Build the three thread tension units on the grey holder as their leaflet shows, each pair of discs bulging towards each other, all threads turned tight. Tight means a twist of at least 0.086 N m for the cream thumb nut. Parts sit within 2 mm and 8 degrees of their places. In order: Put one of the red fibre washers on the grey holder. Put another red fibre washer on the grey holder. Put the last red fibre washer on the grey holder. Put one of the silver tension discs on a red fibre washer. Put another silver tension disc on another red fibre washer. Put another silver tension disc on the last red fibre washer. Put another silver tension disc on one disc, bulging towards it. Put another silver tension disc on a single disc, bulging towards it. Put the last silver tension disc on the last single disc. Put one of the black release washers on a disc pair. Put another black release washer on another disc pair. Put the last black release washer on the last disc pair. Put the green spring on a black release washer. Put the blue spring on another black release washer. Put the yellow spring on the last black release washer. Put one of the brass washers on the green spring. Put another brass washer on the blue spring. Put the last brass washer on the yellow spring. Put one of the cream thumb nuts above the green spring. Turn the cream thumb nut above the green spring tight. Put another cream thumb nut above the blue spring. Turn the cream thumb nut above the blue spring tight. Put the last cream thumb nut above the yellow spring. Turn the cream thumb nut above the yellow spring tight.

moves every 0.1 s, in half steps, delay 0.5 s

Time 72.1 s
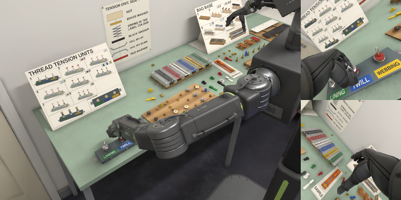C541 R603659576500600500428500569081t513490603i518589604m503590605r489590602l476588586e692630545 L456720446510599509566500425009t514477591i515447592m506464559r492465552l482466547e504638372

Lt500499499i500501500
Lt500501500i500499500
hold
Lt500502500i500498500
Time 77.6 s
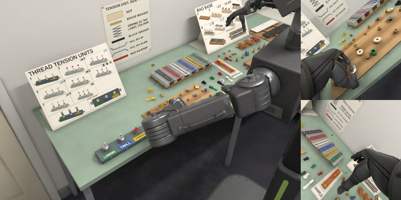C541 R603659576500600500428500569081t513490603i518589604m503590605r489590602l476588586e692630545 L514728478511599507552500415020t514483591i514438592m506464562r492466555l482467550e499650391

Lt501499500i501505500
Lt500502499i500501499
Lt500500499i500501499m500500499r500500499l500500499
Lt500498499i500502499m500500498r500500498l501499498
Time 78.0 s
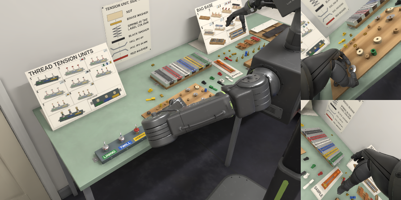C541 R603659576500600500428500569081t513490603i518589604m503590605r489590602l476588586e692630545 L514728478511599507552500415013t514479591i514443592m506464562r492466555l482467550e499650391

hold
Li500503500m500500498r500500498
Ll500500499
hold
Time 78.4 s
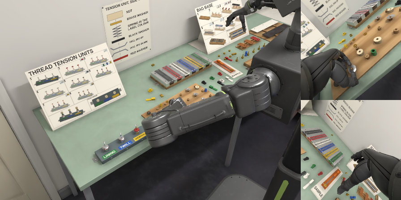C541 R603659576500600500428500569081t513490603i518589604m503590605r489590602l476588586e692630545 L514728478511599507552500415012t514479590i515446592m506464562r492466555l482467550e499650391

hold
L499500496
hold
L499496496
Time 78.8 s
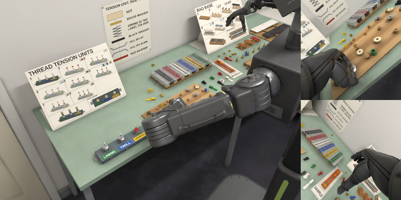C541 R603659576500600500428500569081t513490603i518589604m503590605r489590602l476588586e692630545 L514728478511599507552500415011t514478590i515446592m506464559r492466553l483467548e499650391

L499494498
L501492498
L501488498
L501478498
L497466497
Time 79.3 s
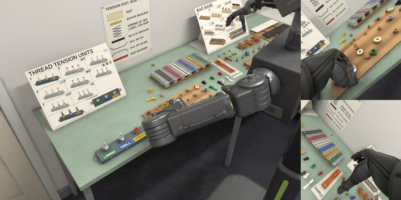C541 R603659576500600500428500569081t513490603i518589604m503590605r489590602l476588586e692630545 L514728478511599507552500415011t515478590i515446592m506464559r492466552l482467547e499650391

L485452492500498500500
L466444483500494500500
L437444470500490500500e505452453
L413450456500488500500
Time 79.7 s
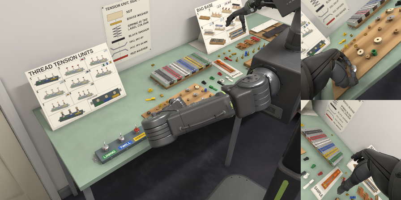C541 R603659576500600500428500569081t513490603i518589604m503590605r489590602l476588586e692630545 L514727478511599507552500415010t515478590i515447592m506464559r492466552l482467547e499649390

L391454446500486500500
L381456440500486500500
L374456438502486499500
L372460439502488499500
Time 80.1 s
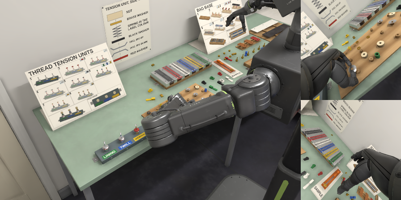C541 R603659576500600500428500569081t513490603i518589604m503590605r489590602l476588586e692630545 L511720476511599507554500416010t515478590i515447592m506464559r492466552l482467547e499645386

L379472441
L393486447
L422504460
L449516473i500502498m500500499
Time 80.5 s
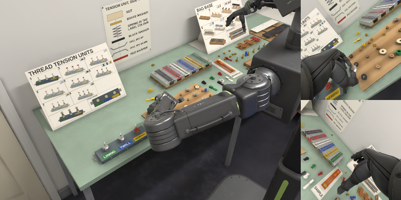C541 R603659576500600500428500569081t513490603i518589604m503590605r489590602l476588586e693629545 L495713469511599507559500419010t515478590i515447592m506464559r492466552l482467547e502638376

L475516486
L490510493t499499500
hold
hold
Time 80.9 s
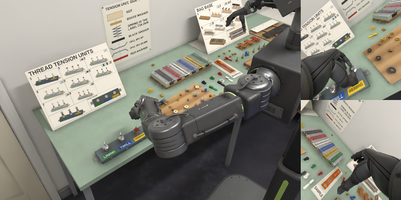C541 R603659576500600500428500569081t513490603i518589604m503590605r489590602l476588586e692629545 L477709460511599508563500422010t515478590i515447592m506464559r492466552l482467547e505636371

hold
L502500499
hold
L502502501
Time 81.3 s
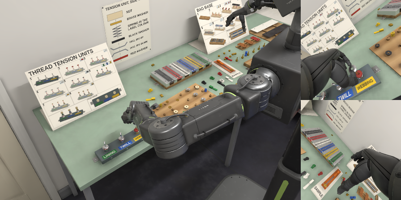C541 R603659576500600500428500569081t513490603i518589604m503590605r489590602l476588586e692629545 L472711457511599508563500422010t514478591i515447591m506464558r492466552l482467547e505636371

L504504501498500501500
L504506501
L504506499
L502508499
L502508499
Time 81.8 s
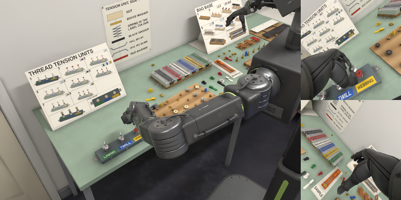C541 R603659576500600500428500569081t513490603i518589604m503590605r489590602l476588586e692629545 L472711457510599508563500422010t514478591i515447591m506464558r492466552l482467547e505636371

L502510499
L502512499
L501514498
L501516498
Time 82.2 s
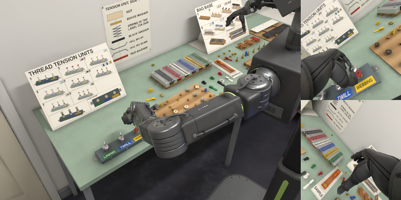C541 R603659576500600500428500569081t513490603i518589604m503590605r489590602l476588586e692629545 L472713457510599508563499422010t514478591i515447591m506464558r492466552l482467547e504637372

L501516498
L501514498
L499514498
L502514499t500499498i500501500
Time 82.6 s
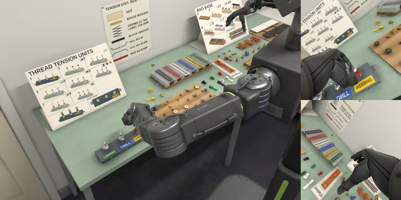C541 R603659576500600500428500569081t513490603i518589604m503590605r489590602l476588586e692629545 L472714458510599508563499422010t514478591i515447591m506464558r492466552l482467547e504637372

L502516499
L502516499
L501516498
L501514498e495498510
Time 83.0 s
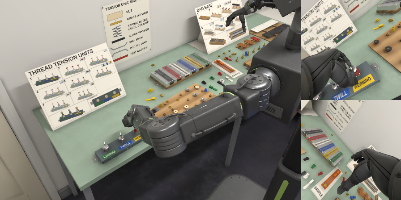C541 R603659576500600500428500569081t513490603i518589604m503590605r489590602l476588586e692629545 L472717457510599507563499422010t514478591i515447591m506464558r492466552l482467547e504638373

L502512499
L500508500
hold
hold
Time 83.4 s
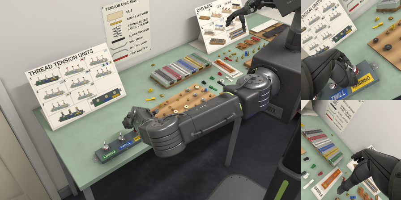C541 R603659576500600500428500569081t513490603i518589604m503590605r489590602l476588586e692629545 L472720457510599507563499422010t514477590i515447592m506464558r492466552l482467547e503639374

hold
hold
Li500501500
Lt500501500i500499500
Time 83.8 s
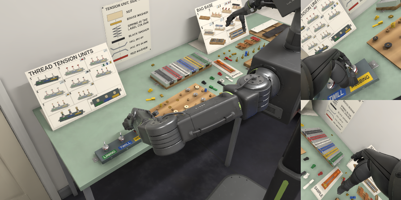C541 R603659576500600500428500569081t513490603i518589604m503590605r489590602l476588586e692630545 L472721457510599508563499422010t514477590i515447592m506464558r492466552l482467547e502639375

Lt500502500i500498500
Lt500503500i500497500
Lt499504500i499495500
Lt500503501i499495500m500500502r500500502l500500501
Lt500501501m500500503
L501496498m500500503
L501486498m500500502r500500502l500500501
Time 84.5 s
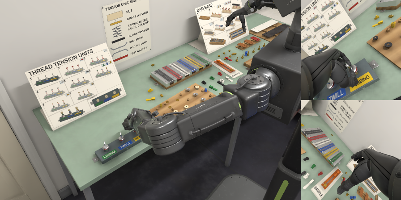C541 R603659576500600500428500569081t513490603i518589604m503590605r489590602l476588586e692630545 L472721458510599508563499422012t514479590i515445592m506464558r492466552l482467547e502639375

L502470499l500500501
L502442499m500500501l500500501
L507420502t500501500i500498500
L532416518500502500500
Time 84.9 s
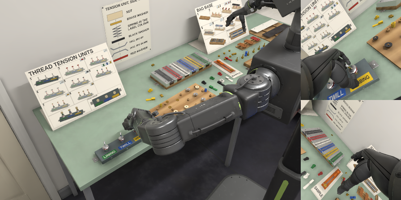C541 R603659576500600500428500569081t513490603i518589604m503590605r489590602l476588586e692630545 L472721458510599508563499422018t514482591i514440592m506464560r492466554l482467548e502639375

L565428538500504500500l500500501
L593458557500508500500t500501500
L612484570500512500500
L621506576500514500500e473508558
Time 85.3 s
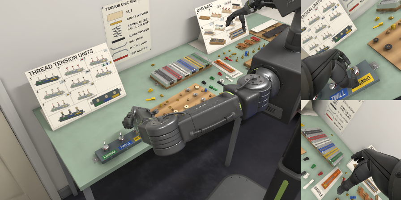C541 R603659576500600500428500569081t513490603i518589604m503590605r489590602l476588586e692630545 L472716458510599508563500422017t514482591i514440592m506464562r492466555l482467549e504637373

L626516578502514499500
L626522576502514499500
L628524576501514498500
L626524576501514498500
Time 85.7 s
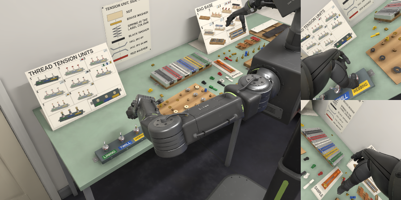C541 R603659576500600500428500569081t513490603i518589604m503590605r489590602l476588586e692630545 L481706463510599507561500421020t514483591i514438592m506464562r492466556l482467550e503636373

L626524578502514499500e479536610
L628524578502514499500e486538618
L626522578502514499500
L628524576502514499500
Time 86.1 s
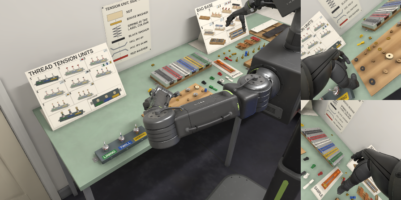C541 R603659576500600500428500569081t513490603i518589604m503590605r489590602l476588586e692630545 L500709476510599506555500417020t514483591i514438592m506464562r492466556l482467550e499639385

L626522576502514499500
L628524576500514500500e523548633
L626522576500514500500e531544630
L618522570500512500500e540540624
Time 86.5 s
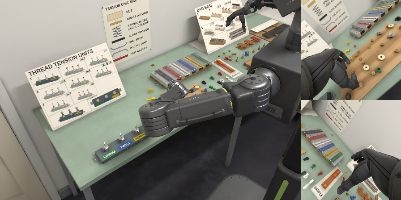C541 R603659576500600500428500569081t513490603i518589604m503590605r489590602l476588586e692630545 L519713488511599506549499413020t514483591i514438592m506464562r492466556l482467550e496645402

L605518563502510499500e543538606
L583514549e541530584
L562510534
L537506519
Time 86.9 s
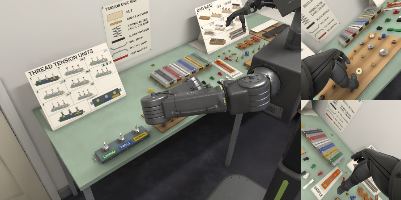C541 R603659576500600500428500569081t513490603i518589604m503590605r489590602l476588586e692629545 L538717501512599505542499409020t514483591i514438592m506464562r492466556l482467550e498652422

hold
hold
hold
hold
